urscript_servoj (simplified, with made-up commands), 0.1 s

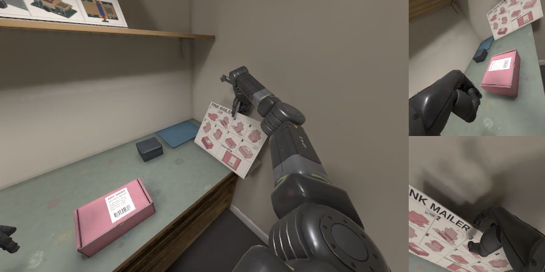R joints 101 60 -78 41 55 -96 65, 489 -674 253, 0 22 -98, 1 -98 -22, 44, tips 15 17 124, 23 76 125, 7 77 125, -10 40 66, -21 39 59. L joints 68 70 -65 118 90 -43 -8, 455 197 176, 17 -20 -97, -61 75 -26, 0, tips 21 -44 81, 17 -48 125, 6 -44 75, -10 -41 66, -22 -39 59. Torso joints 281. Base. Head -41 33. Camera 84 -60 589, 61 -56 -57, -66 -75 3
right: servoj([1.7652, 1.0429, -1.3679, 0.7200, 0.9647, -1.6736, 1.1428])
right: rq_move(138)
right: set_thumb([0.015, 0.017, 0.124])
right: set_index([0.023, 0.076, 0.125])
right: set_middle([0.007, 0.077, 0.125])
right: set_ring([-0.010, 0.040, 0.066])
right: set_little([-0.021, 0.039, 0.059])
left: servoj([1.1854, 1.2266, -1.1343, 2.0556, 1.5623, -0.7540, -0.1383])
left: rq_move(255)
left: set_thumb([0.021, -0.044, 0.081])
left: set_index([0.017, -0.048, 0.125])
left: set_middle([0.006, -0.044, 0.075])
left: set_ring([-0.010, -0.041, 0.066])
left: set_little([-0.022, -0.039, 0.059])
set_torso([0.281])
set_base([0.000, 0.000, 0.0000])
set_head([-0.7201, 0.5680])

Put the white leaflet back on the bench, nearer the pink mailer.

right: servoj([1.7635, 1.0426, -1.3647, 0.7198, 0.9635, -1.6733, 1.1419])
right: rq_move(151)
right: set_thumb([0.015, 0.021, 0.124])
right: set_index([0.023, 0.072, 0.125])
right: set_middle([0.007, 0.073, 0.125])
right: set_ring([-0.010, 0.041, 0.066])
set_base([0.000, 0.000, 0.0004])
